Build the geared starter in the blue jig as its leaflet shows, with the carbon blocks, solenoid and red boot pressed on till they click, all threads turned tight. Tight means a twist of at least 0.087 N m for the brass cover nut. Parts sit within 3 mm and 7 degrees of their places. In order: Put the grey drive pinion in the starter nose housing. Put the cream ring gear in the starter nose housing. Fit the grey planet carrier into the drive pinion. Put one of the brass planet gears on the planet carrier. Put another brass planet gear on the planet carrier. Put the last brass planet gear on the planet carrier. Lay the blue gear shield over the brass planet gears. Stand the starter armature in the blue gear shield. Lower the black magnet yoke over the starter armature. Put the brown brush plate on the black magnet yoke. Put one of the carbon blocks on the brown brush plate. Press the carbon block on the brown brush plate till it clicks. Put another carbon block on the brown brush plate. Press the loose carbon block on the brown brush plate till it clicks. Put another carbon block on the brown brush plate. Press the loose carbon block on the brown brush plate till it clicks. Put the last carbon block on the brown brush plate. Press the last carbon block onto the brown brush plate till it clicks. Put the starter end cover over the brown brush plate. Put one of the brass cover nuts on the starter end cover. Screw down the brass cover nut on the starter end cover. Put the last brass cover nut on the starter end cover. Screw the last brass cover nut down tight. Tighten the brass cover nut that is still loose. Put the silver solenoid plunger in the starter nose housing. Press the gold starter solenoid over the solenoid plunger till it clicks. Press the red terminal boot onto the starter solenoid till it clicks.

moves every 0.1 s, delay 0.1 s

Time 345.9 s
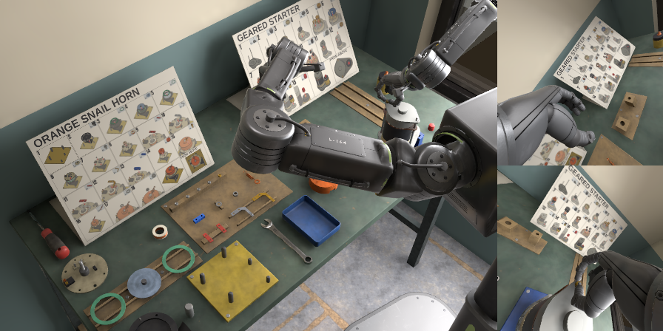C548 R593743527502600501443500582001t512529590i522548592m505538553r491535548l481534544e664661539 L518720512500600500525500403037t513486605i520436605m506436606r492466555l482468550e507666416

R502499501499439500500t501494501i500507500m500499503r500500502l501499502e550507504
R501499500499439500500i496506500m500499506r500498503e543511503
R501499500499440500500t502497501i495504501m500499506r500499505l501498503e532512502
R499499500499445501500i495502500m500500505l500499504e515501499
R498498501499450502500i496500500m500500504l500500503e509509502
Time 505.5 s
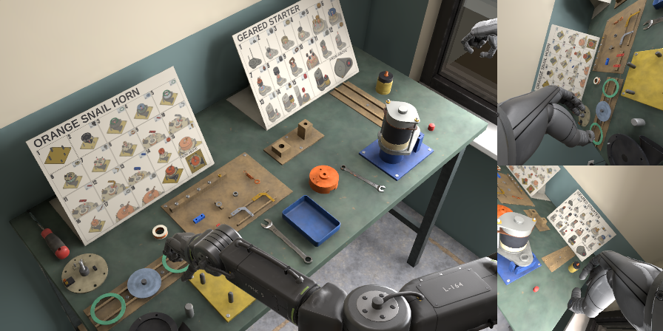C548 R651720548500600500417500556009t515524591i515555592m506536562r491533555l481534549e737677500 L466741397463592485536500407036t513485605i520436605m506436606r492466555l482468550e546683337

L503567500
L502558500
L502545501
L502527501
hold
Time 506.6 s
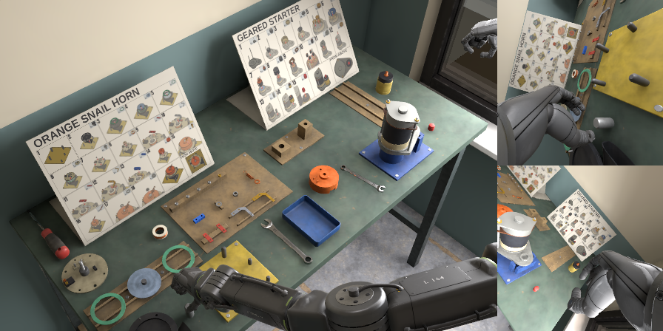C548 R651720548500600500417500556009t515524591i515555592m506536562r491533555l481534549e737677500 L466771397462591485536500407036t513485605i520436605m506436606r492466555l482468550e544695346

L504522497
L502518498
L501511499
hold
hold
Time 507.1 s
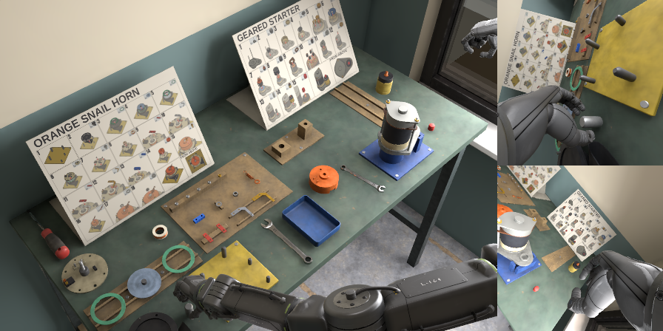C548 R651720548500600500417500556009t515524591i515555592m506536562r491533555l481534549e736677500 L467779396462592486535500406036t513485605i520436605m506436606r492466555l482468550e544700347

Lt500497500i500503500m500503500
Lt500495500i500505500m500506500
Li500505500
Lt500495500i500505500m500506500
Lt500496500i500505500m500506500
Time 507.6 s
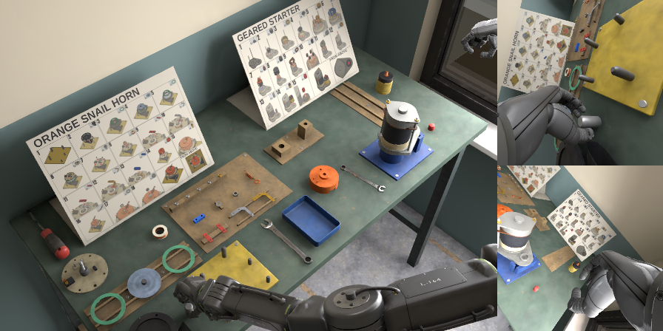C548 R651720548500600500417500556009t515524591i515555592m506536562r491533555l481534549e737677500 L467779396462591486535500406025t513480605i520442605m506442606r492466555l482468550e544700347

Lt500496500i500505500m500506500
Lt499495500i500505500m500506500
Li500505500m500506500
Lt499500500i500505500m500506500
Li500506500m500501499
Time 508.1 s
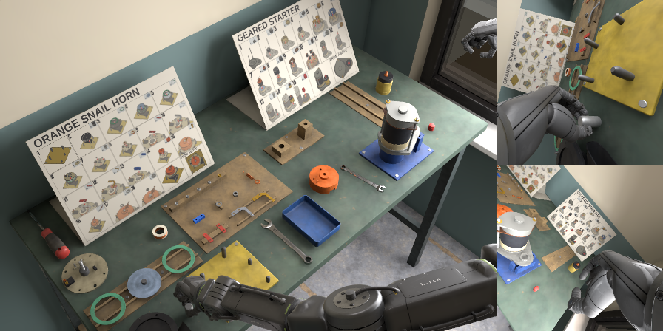C548 R651720548500600500417500556009t515524591i515555592m506536562r491533555l481534549e737677500 L467779396462591486535500406015t513477605i520449606m506449606r492466555l482468550e544700347

Lt500497499i500501499m500503498
Lt501488497i500502499m499504498r500500499
Lt502481495i499504498m499508497r500500497l501500498
Lt502483495
Lt501486496i499506498
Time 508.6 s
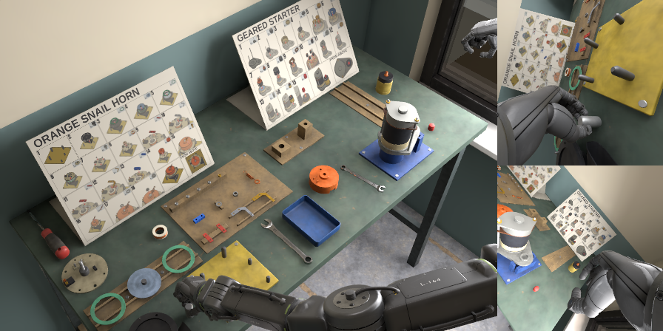C548 R651720548500600500417500556009t515524591i515555592m506536562r491533555l481534549e736677500 L467779396462591486535500406012t513475605i520449605m505450606r492466553l482468549e544700347

Lr500500498l501500498
Lr500500498
Lr500500498l501500498
hold
Li499507498r500500498l500500498
hold
L501492500
L501479500r500499498l500499499
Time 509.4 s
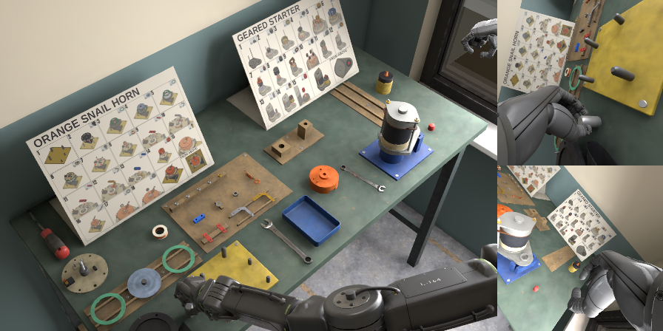C548 R651720548500600500417500556009t515524591i515555592m506536562r491533555l481534549e737677500 L467779396462591486535500406012t513475605i520450605m505450606r492466549l483468545e544699347

L502461500e500472489
L504446501e502469482
L512440505t500485495i498507497m500509496r499499499l500499499e505471476
L525444513500501500500t501483495i498508497m500510496
L538455522500502500500t501481493i498509496m500510495
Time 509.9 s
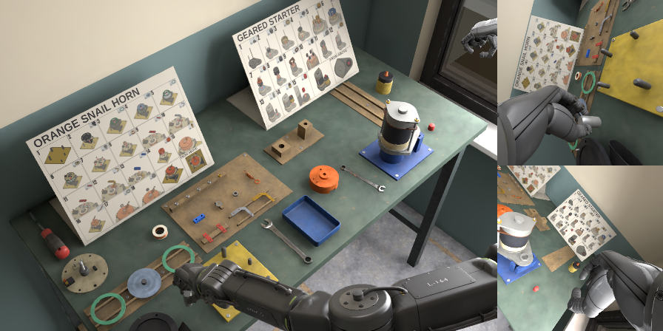C548 R651720548500600500417500556009t515524591i515555592m506536562r491533555l481534549e737676500 L469761397462591486535500406012t513475605i520450605m505450606r492465548l482466544e546688339

L549469530500503500500r500499499l500499499
L555479534500503500500
L558485536500503500500i498508497
L559487537501503500500
L559488537501504499500
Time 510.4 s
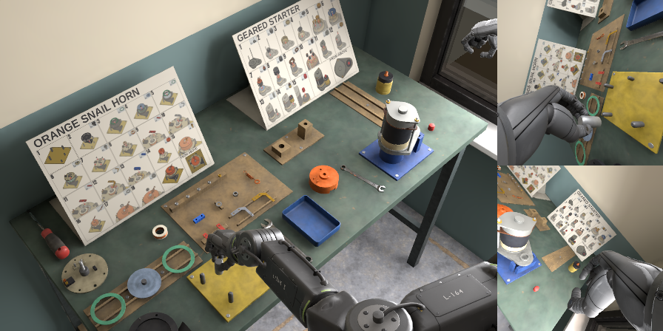C548 R651720548500600500417500556009t515524591i515555592m506536562r491533555l481534549e736676500 L489750411461591487531500405012t513475604i520450605m506450606r492464547l482465543e548686333

L559488537501504499500e497494509
L559488536500504499500
L559488536500503499500
L559488536501504499500
L559489536
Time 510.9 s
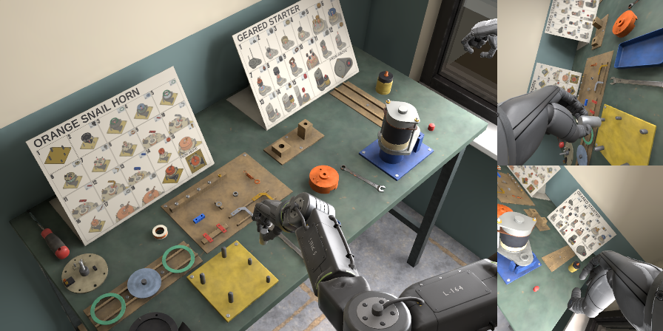C548 R651720548500600500417500556009t515524591i515555592m506536562r491533555l481534549e736676500 L511745425461591489527500404012t513474604i520450605m506450606r492464547l482465543e547684336

L559488536501504500500e490490533
L559488535500504500500e491488541
L559488535500504500500
L558489535500504499500
L558488536501503499500
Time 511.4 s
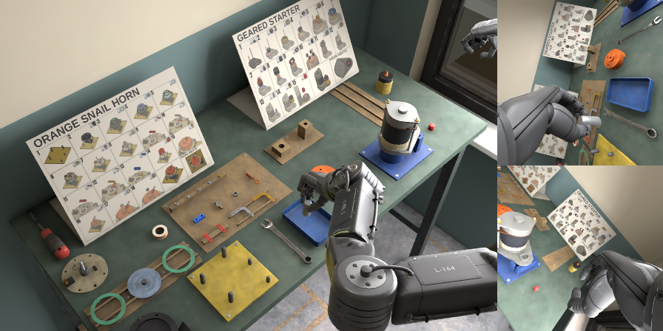C548 R651721548500600500417500556009t515524591i515555592m506536562r491533555l481534549e736677500 L538740443460591492521501402012t513475604i520450605m506450606r492464547l482465543e542680355

L558488536501503499500e499484557
L559489535501504500500e503482560
L558488535500504500500
L558489535500504500500e513485563
L558488535500503499500e520477563
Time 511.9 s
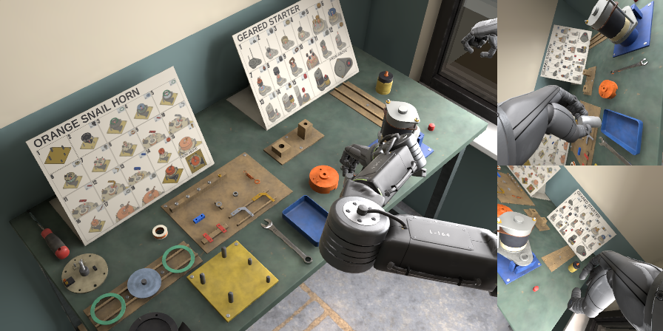C548 R651720548500600500417500556009t515524591i515555592m506536562r491533555l481534549e737676500 L563735459460592495516501401012t513474604i520450605m506450606r492464547l482465543e544673380

L559488535501504499500e530466564
L558488534e536464561
L558488534501504500500e542467557
L557488534e544473552
L557488535501504500500e545482548
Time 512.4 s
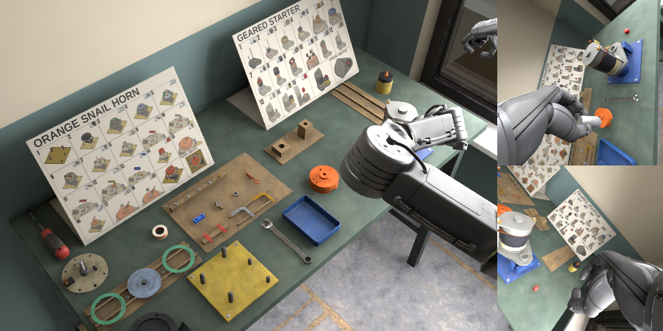C548 R651720548500600500417500556009t515524591i515555592m506536562r491533555l481534549e737676500 L585731473461592496512501401012t513474604i520450605m506450606r492464547l482465543e555662402

L557488534501504499500e543491544
L557488534501504499500e542498540
L551489530501503499500e538501534
L542491524501503500500e530507527
L529493516e519509518
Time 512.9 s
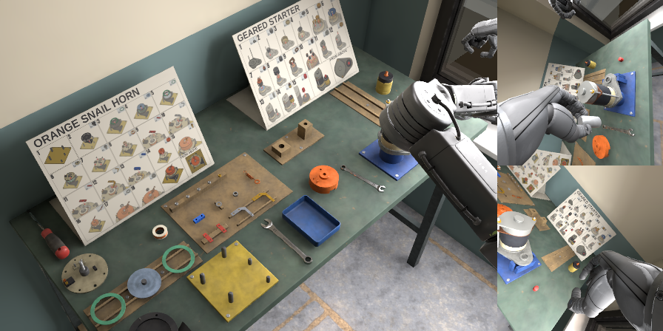C548 R651720548500600500417500556009t515524591i515555592m506536562r491533555l481534549e736676500 L611726490461592499507502400012t513474604i520450605m506450606r492464547l482465543e576657423

hold
L505498502
hold
hold
hold
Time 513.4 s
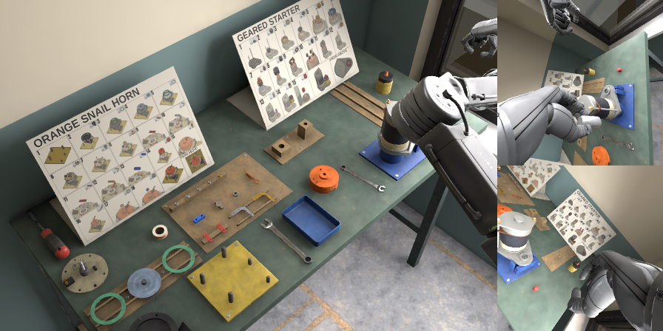C548 R651720548500600500417500556009t515524591i515555592m506536562r491533555l481534549e736676500 L617725493461592500506502400012t513474604i520450605m506450606r492464547l482465543e579659425

hold
hold
L498499498
L498499497
hold
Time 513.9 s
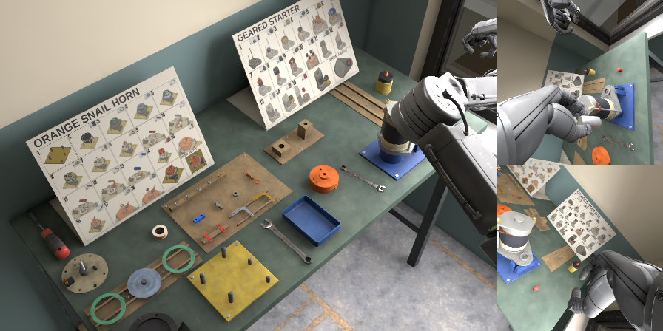C548 R651720548500600500417500556009t515524591i515555592m506536562r491533555l481534549e736676500 L616725493461592500505502400012t513474604i520450605m506450606r492464547l482465543e578659425

hold
hold
hold
B506501495
B517502486
B529503477
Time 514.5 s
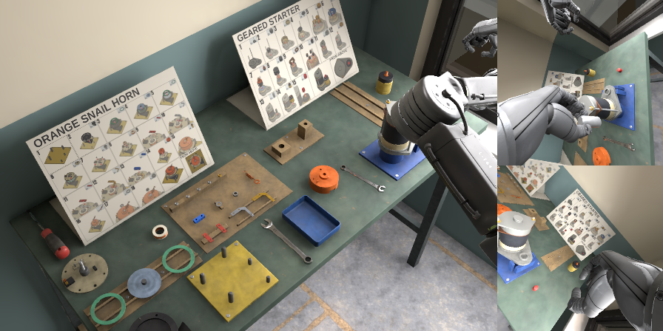C548 R653720550500600501418499557009t515524591i515555592m506536562r491533555l481534549e736676501 L617724495460592501504503400012t513475604i520450605m506450606r492464547l482465543e576659429

L496501503500500499500 B539503470
B545503464
L499500501 B548504462
B546504463
B541503467
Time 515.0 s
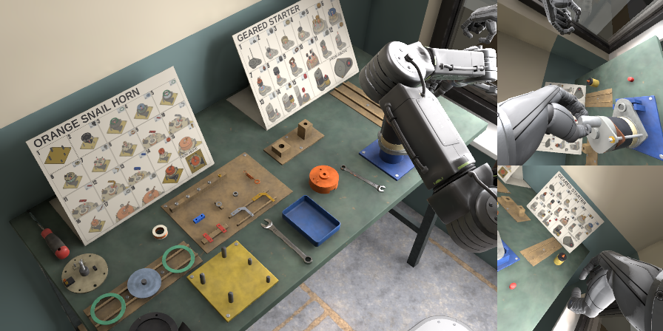C548 R656721567500600500425500566009t515524591i515555592m506536562r491533555l481534549e734676507 L614725518462592505492502400012t513474604i520450605m506450606r492464547l482465543e568660451

B533503473
L501498496 B523502481
B511501491
hold
hold
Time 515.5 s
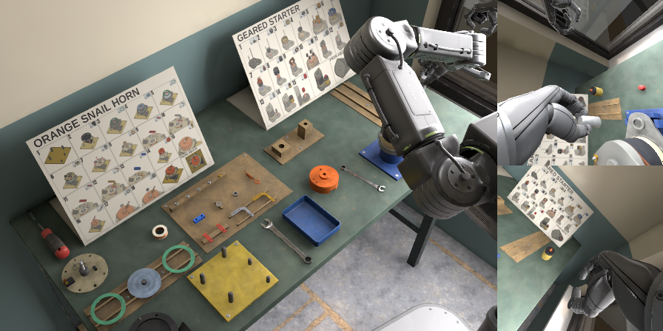C548 R660721577500600500430500572009t515524591i515555592m506536562r491533555l481534549e734677511 L614725530462592508485502401012t513474604i520450605m506450606r492464547l482465543e563659470

hold
hold
hold
hold
hold
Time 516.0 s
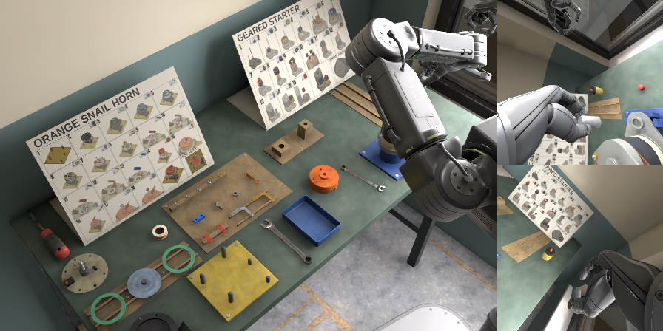C548 R660721576500600500430500572009t515524591i515555592m506536562r491533555l481534549e733676511 L614725530462592508485502401012t513474604i520450605m506450606r492464547l482465543e563659470

hold
R507498501 L500511498
R514499507 L499525499e496527508
R523499513 L499542499e494546512
R528499515 L500553499e493558512
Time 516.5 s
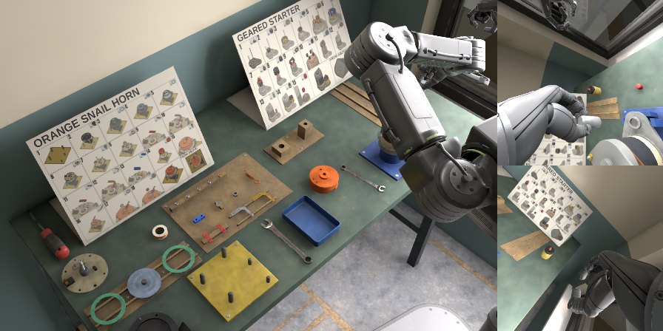C548 R664720578500600500430500571009t515524591i515555592m506536562r491533555l481534549e735677511 L614732529462592508485502401012t513475604i520450605m506450606r492464547l482465543e562666472

R527498513 L500560498e496563510
R522498509 L500560498e497563506
R513498505 L500551497e499557502
R505498501500500500500 L500539497
L500523497
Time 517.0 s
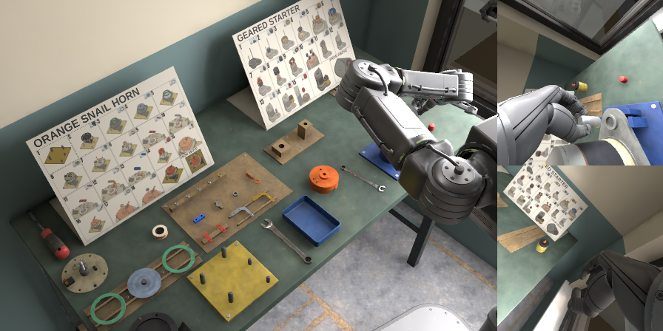C548 R672720583500600500430500571009t515524591i515555592m506536562r491533555l481534549e736679509 L614754530462592508485502401012t513475604i520450605m506450606r492464547l482465543e560687475

L499511498
hold
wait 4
R499499498
R498499498
hold
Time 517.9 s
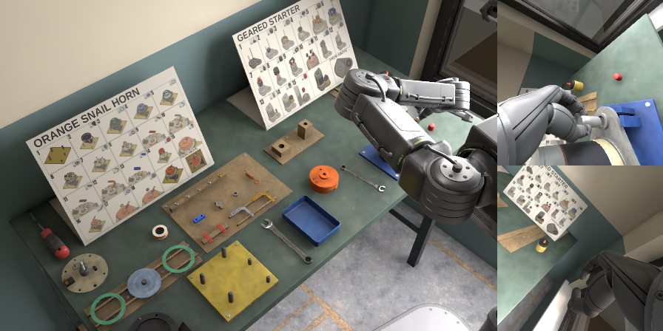C548 R672720583500600500430500571009t515524591i515555592m506536562r491533555l481534549e736678509 L614758529462592508485502401012t513475604i520450605m506450606r492464547l482465543e561693475

hold
hold
L500501499500500498500
L500502500500501497500e499497500
L499502500e499495500
L499501499
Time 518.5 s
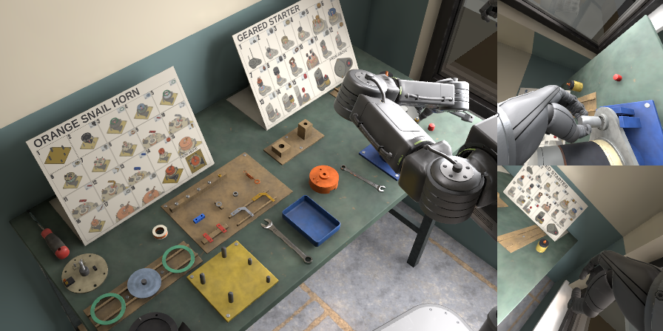C548 R672720583500600500430500571009t515524591i515555592m506536562r491533555l481534549e736679509 L614759530464593508485503401012t513475604i520450605m506450606r492464547l482465543e560692475

R500498498 L499502499
L500504499
L500506499
L500507498
R499499498
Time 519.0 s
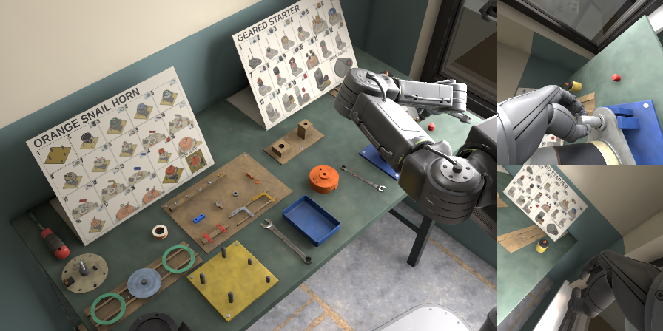C548 R672720583500600500430500571009t515524591i515555592m506536562r491533555l481534549e736678509 L614760530464593508484503401012t513475604i520450605m506450606r492464547l482465543e560693475

hold
L500500499
hold
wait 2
Lt501491498i499504499m499506498
Lt500499500i500501500m500501500
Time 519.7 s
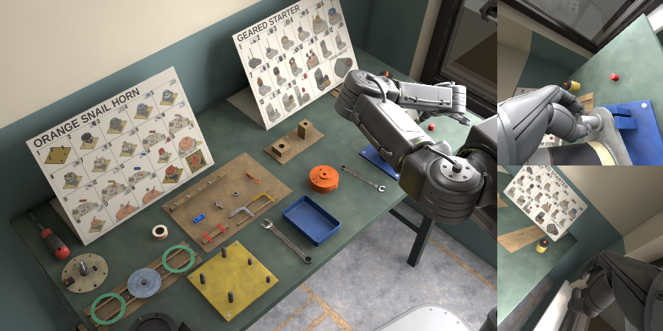C548 R672720583500600500430500571009t515524591i515555592m506536562r491533555l481534549e736678509 L614762530464593508484503401012t513475604i520450605m506450606r492464547l482465543e561694475

Lt500501500i500499500m500499500
Lt500501500i500498500m500498500
Lt500501499m500498499
Lt500502500i500497500m500497500
Lt500507500i500493500m500491500r500500502l500501503
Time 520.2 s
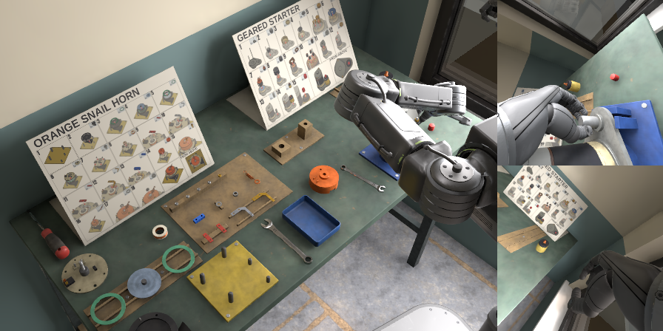C548 R672720583500600500430500571009t515524591i515555592m506536562r491533555l481534549e736678509 L614762530465593508484503401017t513477604i520448605m506448606r492464547l482465543e561694475

Lt500506500i500493500m500492500r500501503
Lt500503500r500502506l500502505
Ll500501503
Li500499500l500500503
Lr500500502l501500501
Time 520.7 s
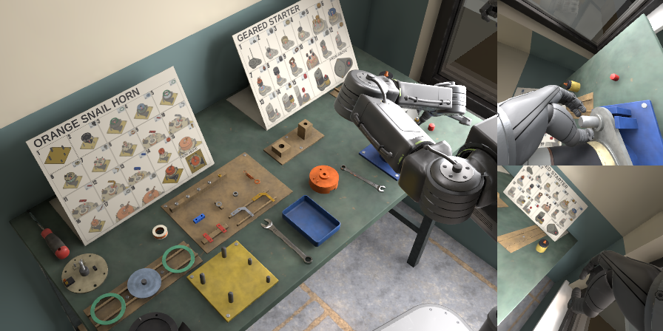C548 R672720583500600500430500571009t515524591i515555592m506536562r491533555l481534549e736678509 L614762530465593508484503401030t513482605i520440605m506439606r492466553l481467548e561694475

Lr500500502l501500501
Ll500500501
Lr500500502l500500501
Ll500500501
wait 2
Rt499499501i500501502m500500501
Rt500495506i499508508m499501510
Rt499482513i501521513m498511528
Rt500473513i503528511m499535540
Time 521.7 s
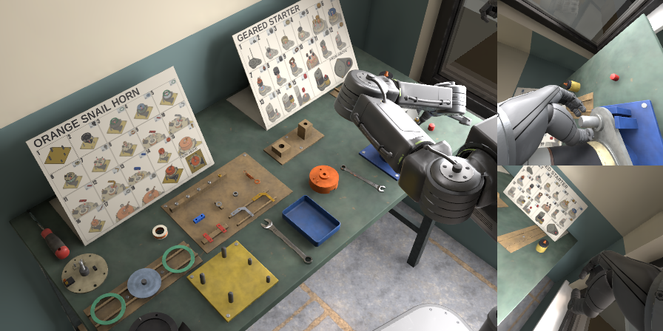C548 R672720583500600500430500571013t515522594i514560597m505536568r491533555l481534549e736678509 L614762530465593508484503401030t513482605i520440605m506439606r492466556l482467550e561694475

Rt499472506i505525504m500547533
Rt498482500i505512500
Rt498490498i503505499m501525503
Rm501512499
hold
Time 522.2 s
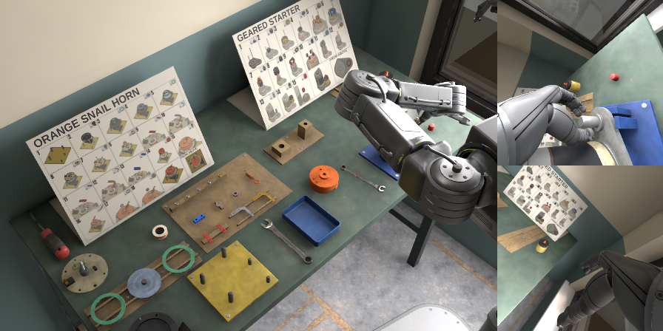C548 R672720583500600500430500571080t513490603i519587605m505585606r491533555l481534549e736678509 L614762530465593508484503401030t513482605i520440605m506439606r492466556l482467550e561694475

hold
R487499500500501500500 L499486498
R473499502500502500500t500502501i500499500m500497500l501499501 L499471498e497478500
R455499505500503500500t500509503i500496502m500495501l501499500 L499453499e499457500
R443499507500503500500t500502500i500499500m500498500l501499501 L498441499e503438498
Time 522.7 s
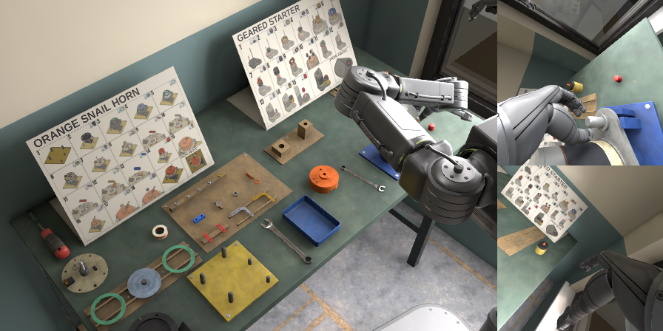C548 R664720584500600500431500573080t512491604i519585606m505587605r491533555l482533550e732676513 L614754530465593509484503401030t513482605i520440605m506439606r492466556l482467550e560687475

R437499508501504500500t500503501i501500500m500499500 L490437496500498499500e500429491
R435499508501504500500t500514502i500494501m500492500r500501499l500500499 L480439492500497497500e488437482
R434499508501504501500t500503500i500499500m500498500r500501500l500501500 L463452486500495495500e469457473
R433499508501504501500t500503500i500497500m500495500l500500501 L449466482500493494500e455476467
R432498508501504501500i500500499m500496500r500500501l500500501 L439479480499492493500e447488461
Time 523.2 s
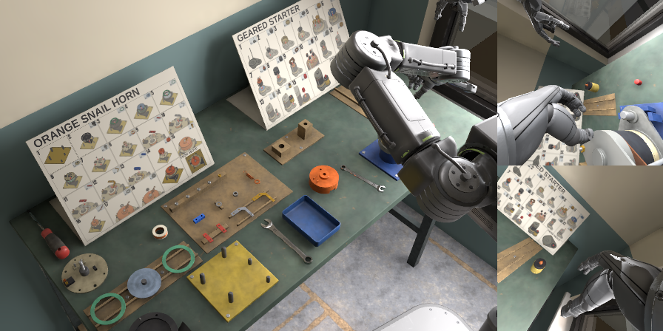C548 R638720588500600499436501577069t512500605i520582606m505582605r492534555l482533550e711669524 L604732526469595508489504401030t513482605i520440605m506439606r492466556l482467550e551664466

R432500508501504500500t500501499i500498499 L435486479499491492500e446495456
R435506508501504500500i500497500m500495500 L434489478499491492500e448499452
R440515508501504500500t500502500i500496500 L433490478499491492500e451502448
R454531506t500508501i500495501m500495500r500500499l500500499 L433491477499491492500e455505445
R469547503501502501500t501522499i500489500m500489498r500500498l500500498 L434491477499491492500e460506443
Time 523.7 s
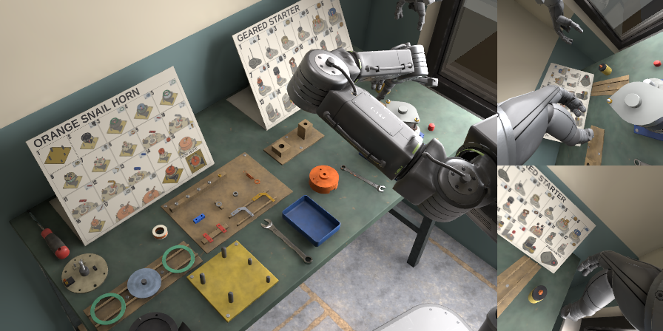C548 R611725592501600499440501580061t512502605i520577606m505576605r492534555l482533550e686669530 L577727518480598504502504400030t513482605i520440605m506439606r492466556l482467550e530663445

R485559501t500499500i500501500m500500499r500500501l501500500 L434491478499491492500e466508442
R495564499t501508499i500496499m500497499r500500499l501500499 L435491478499492493500e471509442
R499565499t500488499i500505499m500507501r500500501l500500501 L435491479499492493500e477511445
R501563499t500493499 L435491478500491493500e482511447
R501553499l500500501 L435491478500491492500
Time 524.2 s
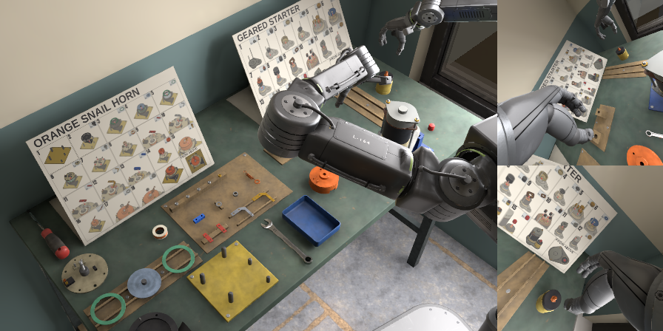C548 R607751593500600500441500580056t513506605i520575605m505575605r492534555l482533550e678681532 L549723508491600501515502401030t513482605i520440605m506439606r492466556l482467550e517667420

R501541498 L437491479500492493500
R501524498 L447492482499493494500
L460494486499495495500
R502503499 L477496491
L490498496500498499500
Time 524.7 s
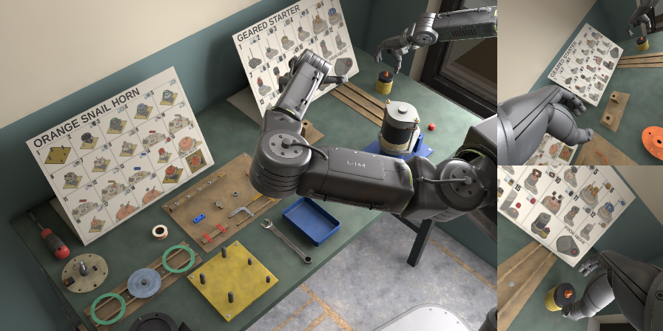C548 R607762592500600500441500580061t513503604i520576605m505576605r492534555l482533550e676687532 L529720502500600500524500403030t513482605i520440605m506439606r492466556l482467550e515671406

hold
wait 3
L501499499
hold
R502499499 L502499500
hold
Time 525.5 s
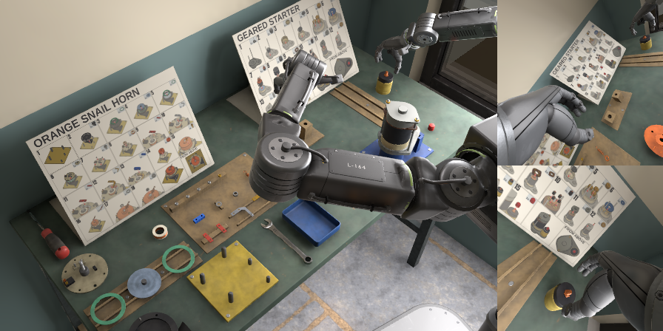C548 R607762592500600500441500581061t513503604i520576605m505576605r492534555l482533550e676687532 L527720501500600500525500403030t513482605i520440605m506439606r492466556l482467550e515672405

hold
L502499499
hold
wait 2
R503508501
R504517502
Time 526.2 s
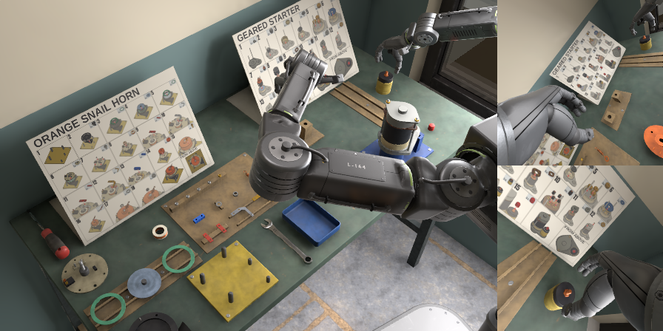C548 R607762593500600500441500581061t513503604i520576605m505576605r492534555l482533550e677687532 L528720501500600500525500403030t513482605i520440605m506439606r492466556l482467550e515672405

R504525502
R503528501
R502524500
R501518499e490511498
R501510498e493507499
